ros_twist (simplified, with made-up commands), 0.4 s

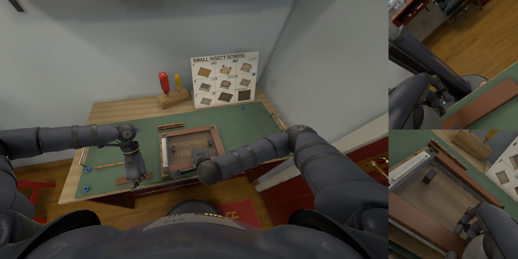R 342 -9 860, -1 1 -100, 98 18 0, 15, tips 16 26 107, 17 66 108, 6 45 63, -10 43 56, -22 42 51. L 287 250 858, 0 0 -100, 98 19 0, 24, tips 16 -19 106, 17 -74 108, 6 -43 74, -10 -40 66, -22 -39 60. Base. Head 0 55. Camera 122 0 1457, 57 0 -82, 0 -100 0

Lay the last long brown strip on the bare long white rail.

right_twist: {linear: {x: 0.005, y: 0.005, z: 0.022}, angular: {x: -0.05, y: 0.00, z: 0.00}}
right_gripper: {position: 0.000}
right_thumb: {thumb_x: 0.000, thumb_y: 0.000, thumb_z: 0.000}
right_index: {index_x: 0.000, index_y: 0.000, index_z: 0.000}
right_middle: {middle_x: 0.000, middle_y: 0.000, middle_z: 0.000}
right_ring: {ring_x: 0.000, ring_y: 0.000, ring_z: 0.000}
right_little: {little_x: 0.000, little_y: 0.000, little_z: 0.000}
left_twist: {linear: {x: 0.000, y: 0.000, z: 0.000}, angular: {x: 0.00, y: 0.00, z: 0.00}}
left_gripper: {position: 0.024}
left_thumb: {thumb_x: 0.000, thumb_y: 0.000, thumb_z: 0.000}
left_index: {index_x: 0.000, index_y: 0.000, index_z: 0.000}
left_middle: {middle_x: 0.000, middle_y: 0.000, middle_z: 0.000}
left_ring: {ring_x: 0.000, ring_y: 0.000, ring_z: 0.000}
left_little: {little_x: 0.000, little_y: 0.000, little_z: 0.000}
cmd_vel: {linear: {x: 0.000, y: 0.000}, angular: {z: 0.000}}
head: {pan: 0.00, tilt: 0.00}
